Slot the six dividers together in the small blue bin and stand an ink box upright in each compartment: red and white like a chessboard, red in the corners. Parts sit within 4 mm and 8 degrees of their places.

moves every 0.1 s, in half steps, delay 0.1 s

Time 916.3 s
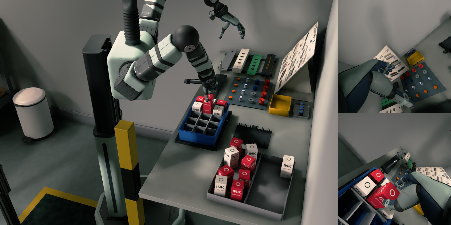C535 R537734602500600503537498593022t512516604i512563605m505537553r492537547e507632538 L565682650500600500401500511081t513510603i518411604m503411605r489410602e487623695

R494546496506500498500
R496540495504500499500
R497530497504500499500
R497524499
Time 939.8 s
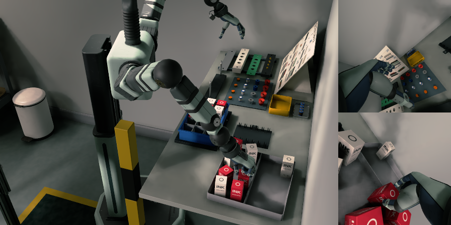C535 R558748492500600500597501475021t513516604i512562605m506537556r492534550e491643500 L565682650500600500401500511081t513510603i518411604m503411605r489410602e487622695

R496462501t500508499i501492499m500501498
R497434503t500513498i501488498
R497410503t501519496i501482496r500501499
R497396505498500501500t502523494i502479494
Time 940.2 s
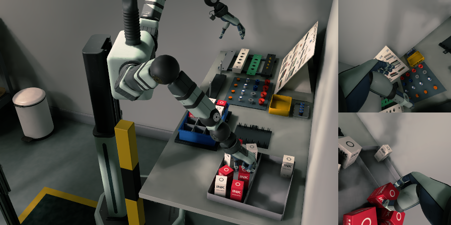C535 R558741492500600501597500475023t513515604i513563605m506538553r492535548e488639501 L566682650500600500401499511081t513510603i518411604m503411605r489410602e487622695

R497394511
R495414537500502500500t502520495i503480495r500501499
R494450573500504500500t501519496i503482496
R492480599498504501500t501517496i503483496
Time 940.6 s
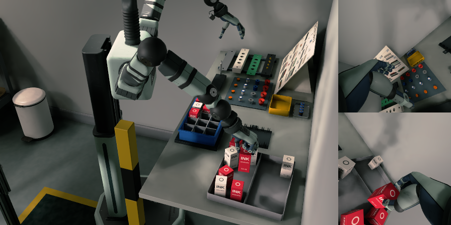C535 R558721495500600500597500475022t513516604i512562605m506538553r492536547e479627509 L565682650500600500401500511081t513510603i518411604m503411605r489410602e487622695

R491496608498504501500t501516497i503484497e517476551
R487500609500504500500t501515497i502485497m500500499e520480555
R485502610500504500500i502486497
R484502608500504500500t501514497
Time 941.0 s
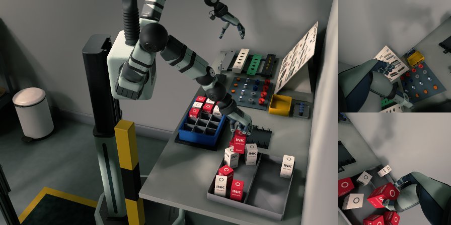C535 R557718518500600500596500472022t513516604i513563605m506538553r492536547e481621520 L566682650499600500401499511081t513510603i518411604m503411605r489410602e487622695

R482500607500504500500
R482500607500504500500t501516497i501485497
R480500607500504500500t501517496i501483496
R477502606502504499500t502519496i502482496
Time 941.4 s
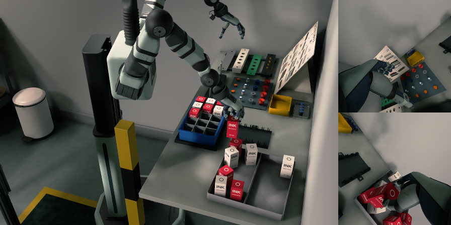C535 R554719541500600499595500469022t513516604i513563605m506538552r492536547e486617538 L565682650500600500401500511081t513510603i518411604m503411605r489410602e487622695

R475500605502504499500
R474502603500504500500t501518496i502483496e498502580
R472502603500504500500e506508559
R472506602500504500500e522516537
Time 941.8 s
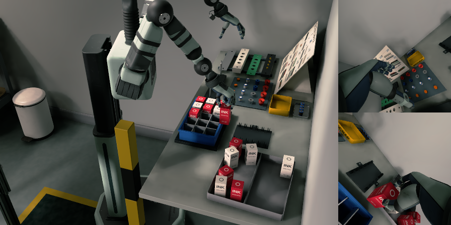C535 R549719564500600499594500466022t513516604i513563605m506538552r492536547e486616557 L565682650500600500401500511081t513510603i518411604m503411605r489410602e487622695

R472514597502504499500t501517496e537526530
R480526574e552534523
R489544537t501516497i502484497e553538521
R495544510e542534518
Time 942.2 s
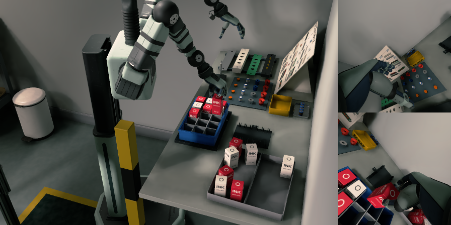C535 R544723585500600500593500463022t513516604i512563605m506538552r492536547e493620564 L565682650500600500401500511081t513510603i518411604m503411605r489410602e487622694

R497530499t501515497e530524507
R497514497i503485497e519514500
Rt500514497i502486497e510508497
Rt500513497i502487497
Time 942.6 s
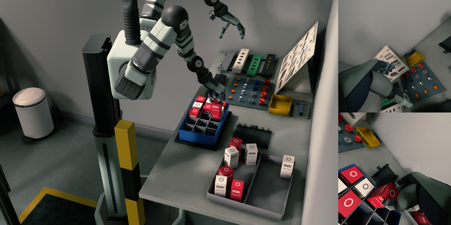C535 R544730586500600500593500463022t513516604i512563605m506538552r492536547e499625566 L566682650500600500401500511081t513510603i518411604m503411605r489410602e487622695

R497498499i501486497
Rt501515497
Rt502519496i502483496
Rt502521495i503481495
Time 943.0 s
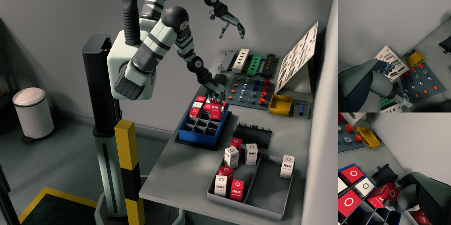C535 R544730586500600500593500464022t512515604i512563605m506538552r492536547e500626566 L565682650500600500401500511081t513510603i518411604m503411605r489410602e487622695

R498500494
Rt501520495
hold
hold
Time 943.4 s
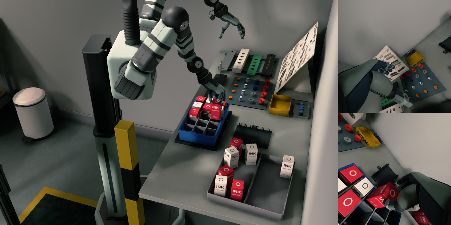C535 R544730586500600500593500464022t513516604i513563605m506538552r492536547e500626566 L565682650500600500401500511081t513510603i518411604m503411605r489410602e487622695

R497500499500502500500
R496504499t502519496
R494508500500504500500
R495510497i501482496
